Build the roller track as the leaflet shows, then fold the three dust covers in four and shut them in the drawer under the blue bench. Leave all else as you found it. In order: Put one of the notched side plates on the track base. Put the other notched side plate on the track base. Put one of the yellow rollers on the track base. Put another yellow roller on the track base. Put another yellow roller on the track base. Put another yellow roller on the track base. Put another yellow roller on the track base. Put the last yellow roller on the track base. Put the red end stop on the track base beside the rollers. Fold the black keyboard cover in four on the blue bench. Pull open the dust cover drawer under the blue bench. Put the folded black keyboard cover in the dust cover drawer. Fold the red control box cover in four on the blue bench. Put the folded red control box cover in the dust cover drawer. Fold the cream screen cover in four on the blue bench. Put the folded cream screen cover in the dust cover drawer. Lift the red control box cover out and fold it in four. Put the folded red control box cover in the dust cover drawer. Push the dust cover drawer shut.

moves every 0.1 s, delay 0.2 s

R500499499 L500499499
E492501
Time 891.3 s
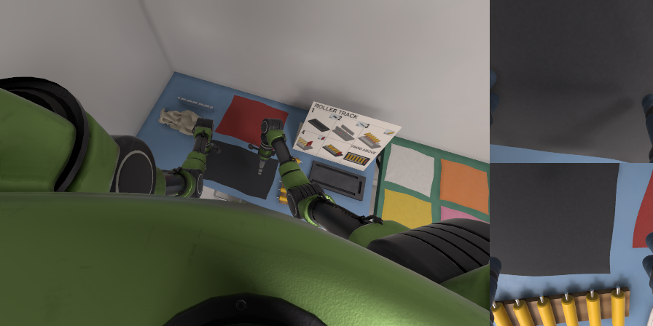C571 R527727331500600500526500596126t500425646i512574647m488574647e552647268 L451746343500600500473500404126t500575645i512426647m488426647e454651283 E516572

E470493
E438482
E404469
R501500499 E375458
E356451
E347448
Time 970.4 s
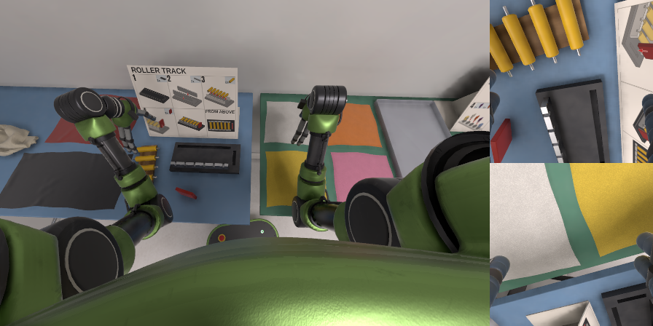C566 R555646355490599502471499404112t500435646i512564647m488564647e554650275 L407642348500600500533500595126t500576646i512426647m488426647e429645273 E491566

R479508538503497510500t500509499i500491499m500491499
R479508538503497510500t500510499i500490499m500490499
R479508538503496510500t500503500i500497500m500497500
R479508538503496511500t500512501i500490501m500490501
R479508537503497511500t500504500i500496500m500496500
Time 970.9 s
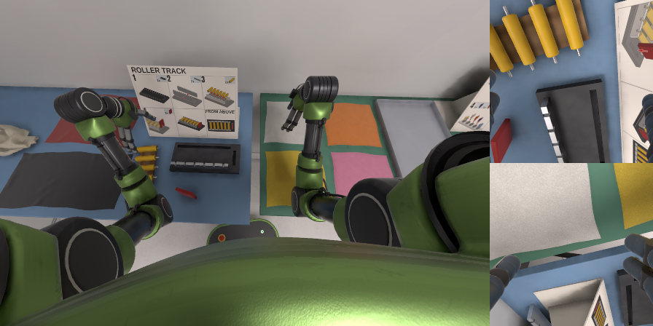C566 R547649370477597505476499403092t500445645i512554647m488554647e554648283 L407642348500600500533500595126t500576646i512426647m488426647e429645273 E491566

R478508535503497511500t500507500i500492500m500492500
R477508532503497510500i500496500m500496500
R476507529502497510500t500504500i500495500m500495500
R475507527501498510500t500505500i500495500m500495500
R474507525501498511500
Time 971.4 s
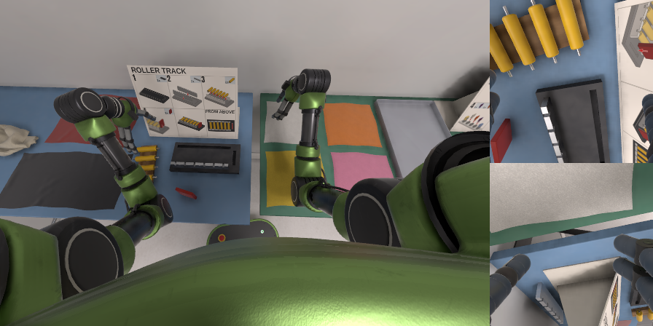C566 R538652385463593506481499402074t500454646i512545647m488545647e554645290 L407642347500600500533500595126t500576646i512426647m488426647e429645273 E491566

R474508524501498511500t500505500i500495500m500495500
R474508524501497511500t500505500i500495500m500495500
R474507524501497511500t500505500i500495500m500495500
R474507524500497510500t500505500i500495500m500495500
R474507524500498510500t500505500i500495500m500495500
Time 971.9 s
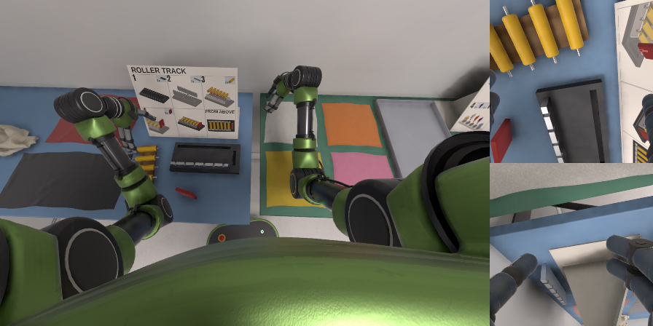C566 R528656395450587506485498401061t500461646i512539647m488539647e554643296 L407642347500600500533500595126t500576646i512426647m488426647e429645273 E491566

R474508524500498510500t500505500i500495500m500495500
R474508525501498511500t500505500i500495500m500495500
R473507525501498511500t500506500i500495500m500495500
R473507524501498511500t500505500i500494500m500494500
R473507524501498511500t500506499i500495499m500495499
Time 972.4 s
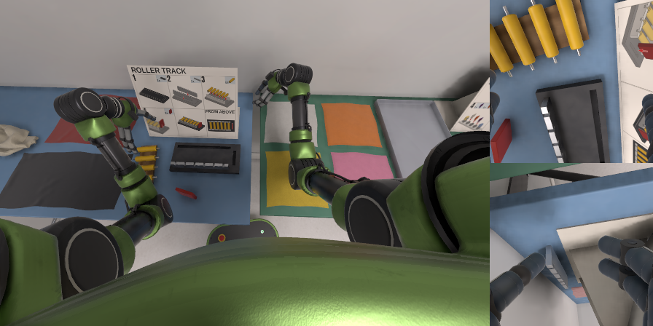C566 R517659405439579503489496401047t500468646i512532647m488532647e552639303 L407642347500600500533500595126t500576646i512426647m488426647e429645273 E491566

R474508524500497510500t500516495i500488497m500488497
R475507523500498510500t500504499i500497499m500497499
R482505517t500511497i500491498m500491498
Rt500494502i500502501m500502501
R496500503501500502500
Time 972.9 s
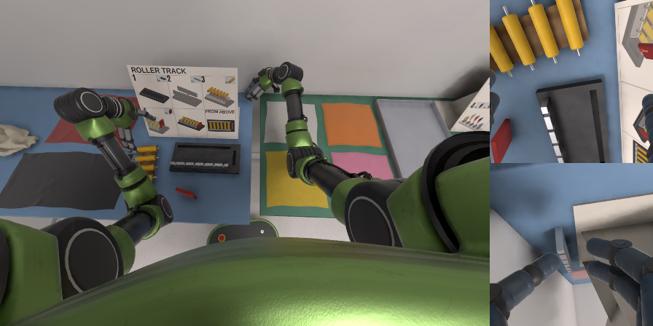C566 R507662415428570501493495400022t500482643i512521645m488521645e551633311 L407642347500600500533500595126t500576646i512426647m488426647e429645273 E491566

hold
Ri500502501m500502501
hold
R500500499
R494504500t500503499i500497499m500497499
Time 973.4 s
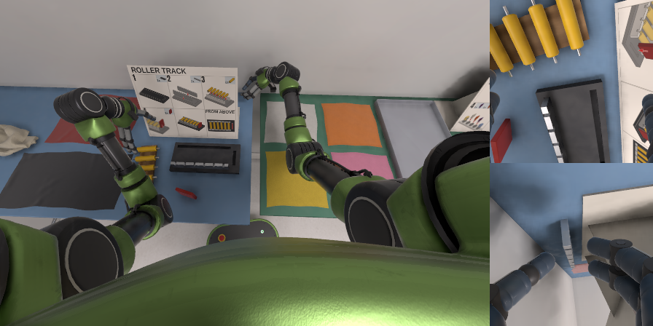C566 R504662418426567501494495400030t500476645i512523646m488523646e550632313 L407642347500600500533500595126t500576646i512426647m488426647e429645273 E491566

R487509501t500502500i500498500m500498500
R481513503t500504499i500496499m500496499
R478515503t500501501i500499501m500499501
R478516504500501500500t500503500i500497500m500497500
R477516503t500500501i500500501m500500501
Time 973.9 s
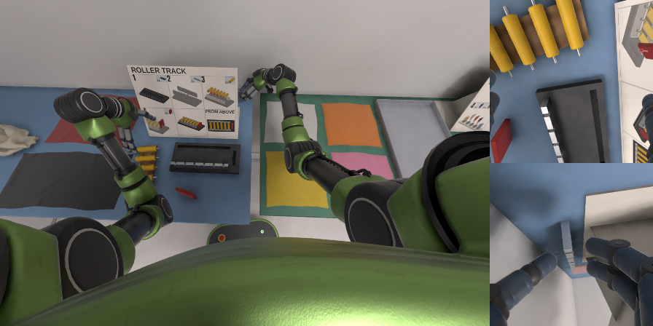C566 R500665419425567501494495400025t500479645i512520646m488520646e549631314 L407642347500600500533500595126t500576646i512426647m488426647e429645273 E491566

R478515503
R479513503i500501500m500501500
R479511502
R481509501
R481507500
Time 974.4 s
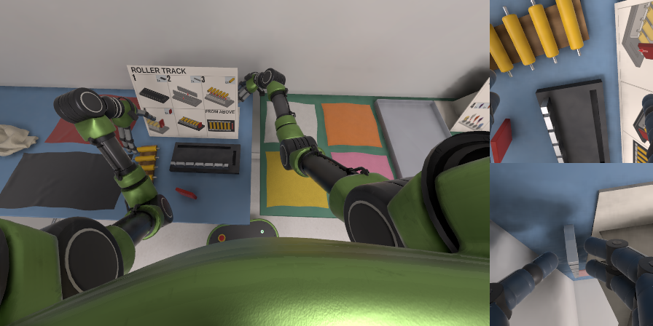C566 R491671421425567501493495400024t500479646i512520647m488520647e545629316 L407642347500600500533500595126t500576646i512426647m488426647e429645273 E491566

R482505500
R482505500
R482505500
R482505500
R482505500
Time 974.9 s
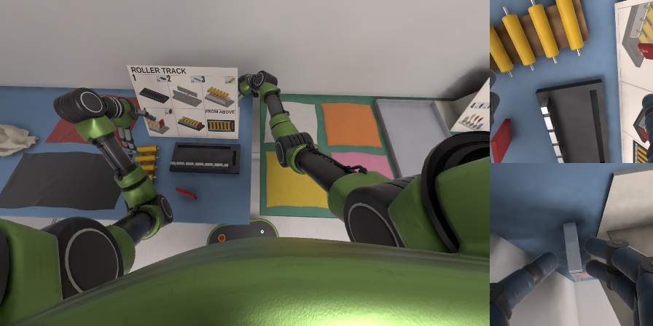C566 R484675421425567501493495400024t500479646i512520647m488520647e542626318 L407642347500600500533500595126t500576646i512426647m488426647e429645273 E491566

R483504500
R483504500
R488503499
hold
hold
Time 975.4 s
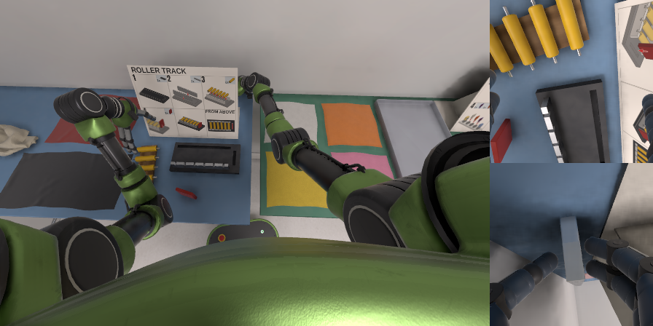C566 R477677422425567501493495400024t500479646i512520647m488520647e538624320 L407642347500600500533500595126t500576646i512426647m488426647e429645273 E491566

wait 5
R501498499
hold
hold
Rt500505500i500495500m500495500
hold
Rt500505500i500495500m500495500
Rt500505500i500495500m500495500
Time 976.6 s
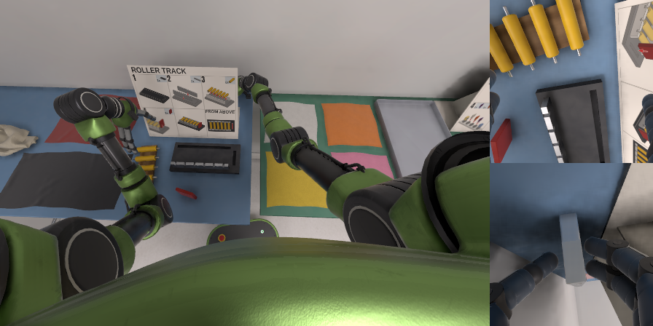C566 R476677422426567502493495400022t500480646i512519647m488519647e537623321 L407642347500600500533500595126t500576646i512426647m488426647e429645273 E491566

Rt500505500i500495500m500499500
Rt500505500i500495500m500501500
Rt500501500i500499500m500499500
Rt500511495i500490496m500489497
Rt500522488i500481491m500480492
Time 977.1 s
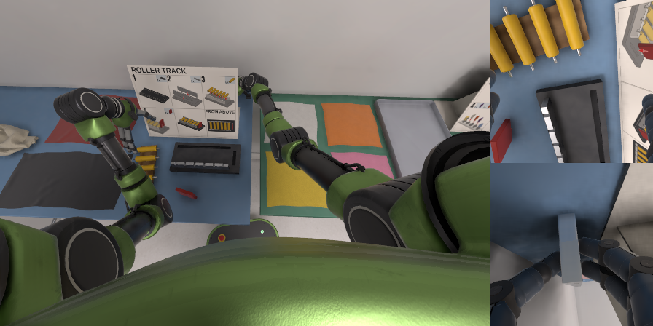C566 R476677422426567502493495400010t500487646i512514647m488515647e537623321 L407642347500600500533500595126t500576646i512426647m488426647e429645273 E491566

Rt500529482i500475487m500476488
hold
Rm500476488
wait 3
R503496499
R505494499
R507492498
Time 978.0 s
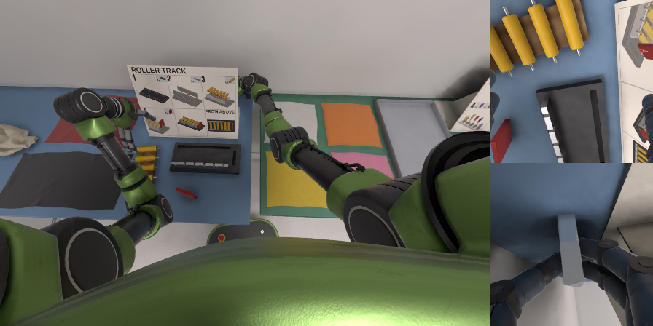C566 R476677422426567501493495400006t500490644i512512646m488513646e537623321 L407642347500600500533500595126t500576646i512426647m488426647e429645273 E491566

R509491498
R512490498
R515489498
R517490498
R519490498
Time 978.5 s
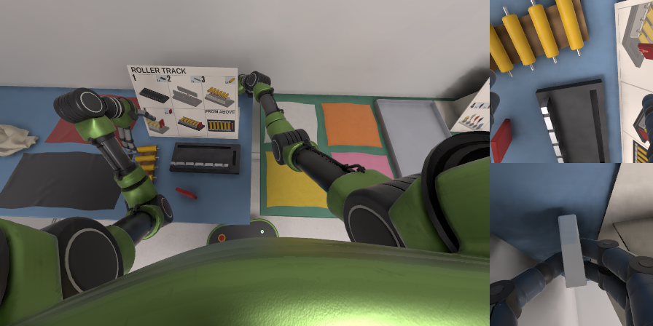C566 R479675422426567502493495400006t500490644i512512646m488513646e539624319 L407642347500600500533500595126t500576646i512426647m488426647e429645273 E491566

R520489498
R520490498
R516492498
hold
hold
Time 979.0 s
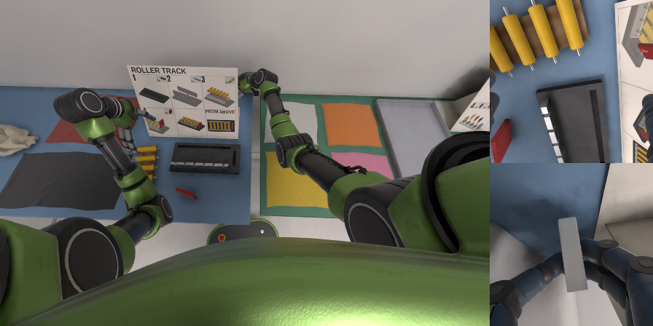C566 R486671421426567502493495400006t500490644i512512646m488513647e542627318 L408642347500600500533500595126t500576646i512426647m488426647e429645273 E491566

hold
hold
R507500498
R514503498
R520506498
R522507498
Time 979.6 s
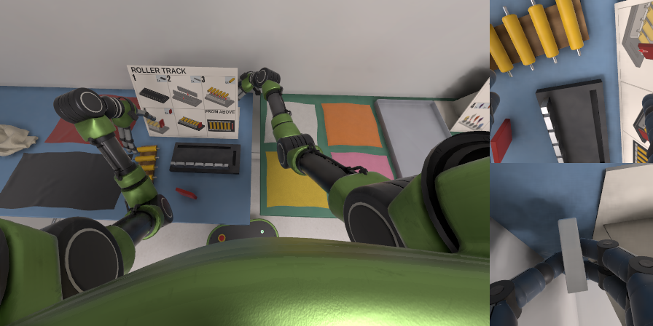C566 R488671421426567501493495400006t500490644i512512646m488513647e543627317 L407642347500600500533500595126t500576646i512426647m488426647e429645273 E491566

R522508497t500526484i500476488m500475487
R522507497
R523507497
R522505497
R522504498
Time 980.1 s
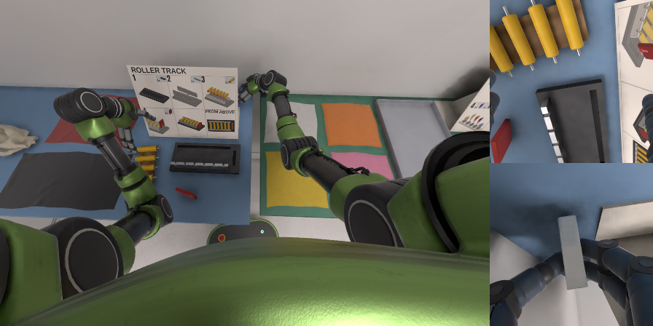C566 R495674421426567502493495400006t500490644i512512646m488513647e546629316 L407642347500600500533500595126t500576646i512426647m488426647e429645273 E491566

R522502498
R521501498
R521501498
R521501497
R521501497
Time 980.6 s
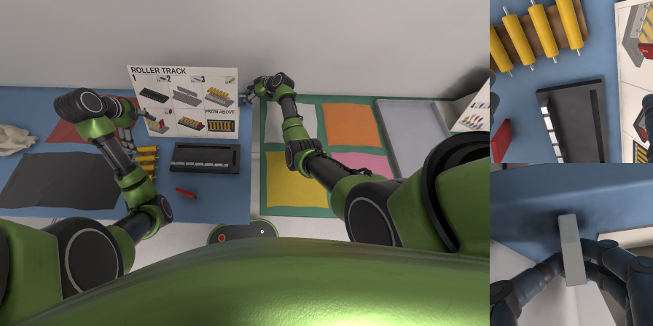C566 R503676420425567502493495400006t500490644i512512646m488513646e550630315 L407642347500600500533500595126t500576646i512426647m488426647e429645273 E491566

R521500498
R520500498
R515499498
R509499498
hold
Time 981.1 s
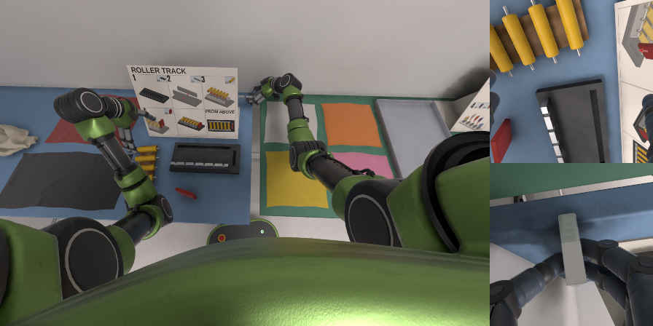C566 R511677419425567502493495400006t500490644i512512646m488513646e553631314 L407642347500600500533500595126t500576646i512426647m488426647e429645273 E491566

hold
hold
R500499499t500514494i500487495m500487495
Rt500499500i500499500m500499500
Rt500499500i500501500m500501500
Rt500498500i500503500m500503500
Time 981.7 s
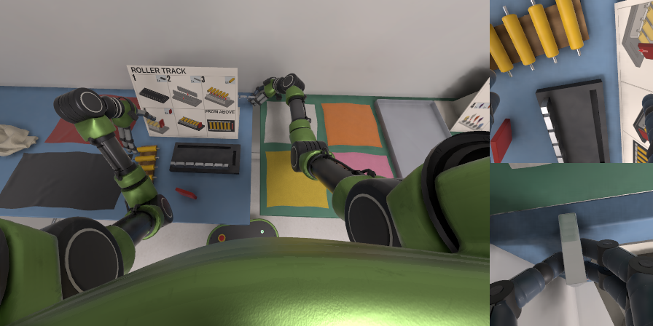C566 R514677419425567502493495400007t500489645i512512647m488513646e554631314 L407642347500600500533500595126t500576646i512426647m488426647e429645273 E491566

Rt500498499i500504499m500504499 L500500499
R500499499t500492500i500508500m500508500
Rt500488500i500510500m500509500
Rt500490501
Rm500504500
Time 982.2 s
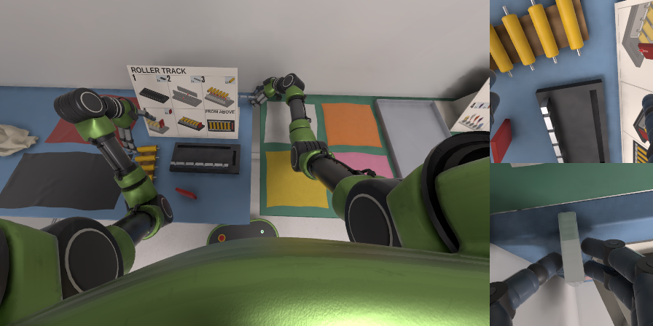C566 R513677419425567502493495400020t500482645i512519647m488519646e554631314 L407643347500600500533500595126t500576646i512426647m488426647e429645273 E491566

hold
hold
Rt500499500
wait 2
R494498499500500497500
R488497500500500495500t500501500i500499500
R483497500500500493500t500504499i500497499m500497499
R481497500500500492500t500501500i500499500m500499500
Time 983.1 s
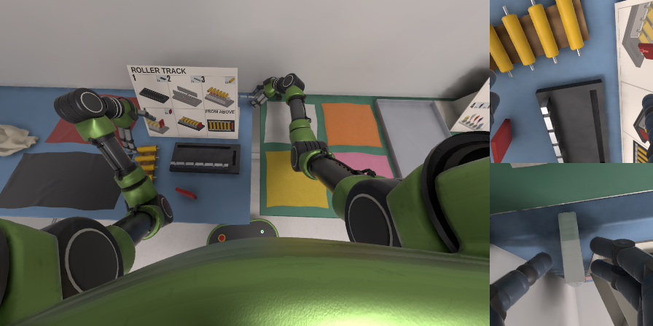C566 R513677419426567502493495400034t500474645i512525647m488525647e554631314 L407643347500600500533500595126t500576646i512426647m488426647e429645273 E491566

R480497500500500492500t500503499i500497499m500497499
R480497500500500492500t500499500i500501500m500501500
R480497500500500492500t500503500i500498500m500498500
R480497500500500492500t500499501i500501501m500501501
R480496500500499491500t500503500i500498500m500498500
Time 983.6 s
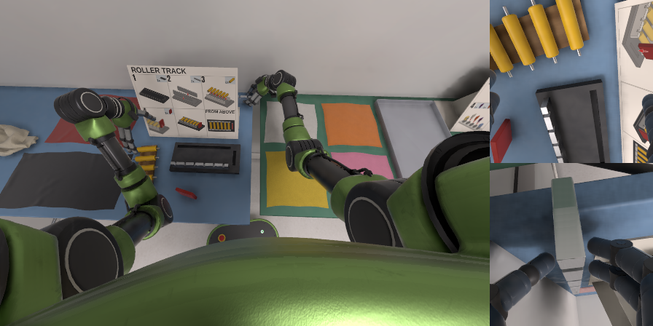C566 R506676420433574501493495400029t500477645i512523646m488523646e549630315 L407643347500600500533500595126t500576646i512426647m488426647e429645273 E491566

R480496500500499491500t500499500i500501500m500501500
R480496500499499491500i500499500m500499500
R480497500499500492500t500500501m500501500
R480497500499500492500t500504499i500497499m500498499
R481497500500500492500t500501500i500500501m500501500
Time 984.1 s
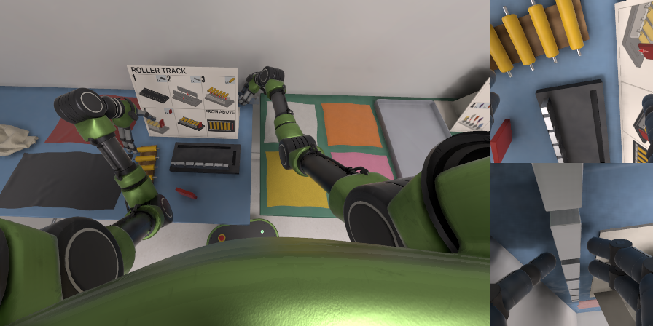C566 R499676420442581500493495400029t500477645i512523646m488523646e544628317 L407643347500600500533500595126t500576646i512426647m488426647e429645273 E491566

R486498499i500500501m500499500
R492498499m500500501
hold
Ri500500499
hold
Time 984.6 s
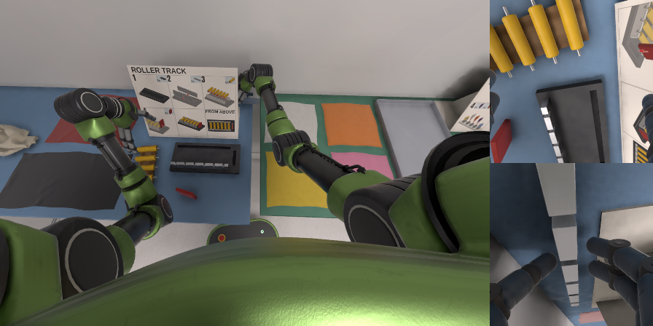C566 R492675421449586499493495400027t500478645i512522647m488522646e539625319 L407643347500600500533500595126t500576646i512426647m488426647e429645273 E491566

hold
R501499500500501500500
hold
R502500501500502500500
R502500501500502500500
R502500500500502500500
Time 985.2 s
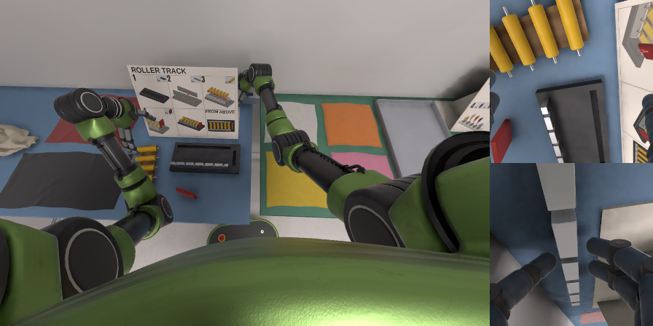C566 R492675421450586500492495400027t500478645i512522646m488522647e539625319 L407643347500600500533500595126t500576646i512426647m488426647e429645273 E491566

hold
hold
hold
Rt500504500i500497500m500495500
Ri500496500
Rt500505500i500496500m500495500
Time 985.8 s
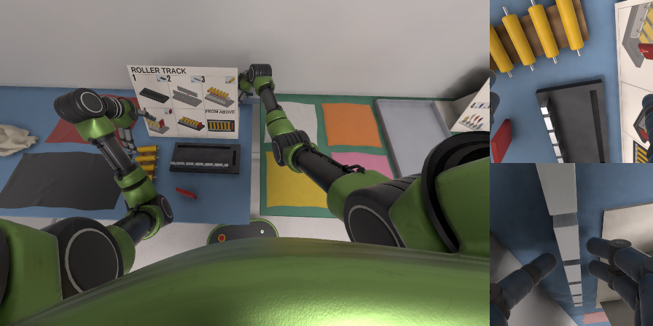C566 R492675421450586501490495401027t500478645i512522646m488522647e539625319 L407643347500600500533500595126t500576646i512426647m488426647e429645273 E491566

Rt500505500i500496500m500495500
Rt500505500i500496500m500495500
Rt500505500i500496500m500494500
Rt500505500i500496500m500494500
Rt500499500i500496500m500499499
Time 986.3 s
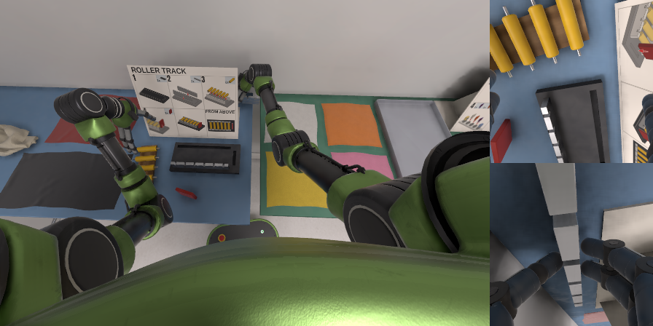C566 R492675421450586501490495401014t500485645i512516646m488515647e539625319 L407643347500600500533500595126t500576646i512426647m488426647e429645273 E491566

Rt500499500i500496500m500500499
Rt500502499i500501500m500497499
Rt500515494i500493497m500488496
Rt500525487i500484492m500480491
Rt500530482i500477489m500474487
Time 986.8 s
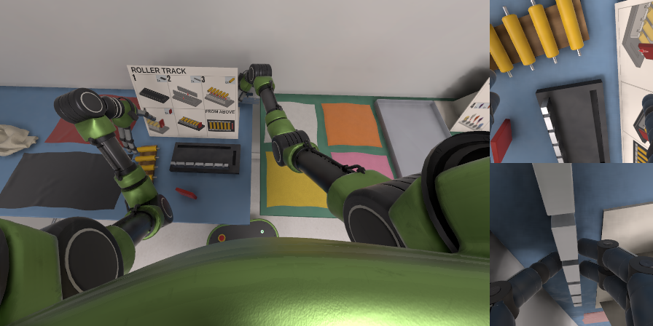C566 R492675421450586501490495401010t500486646i512513647m488513647e539625319 L407643347500600500533500595126t500576646i512426647m488426647e429645273 E491566

hold
Rt500528483
hold
Ri500478489
hold
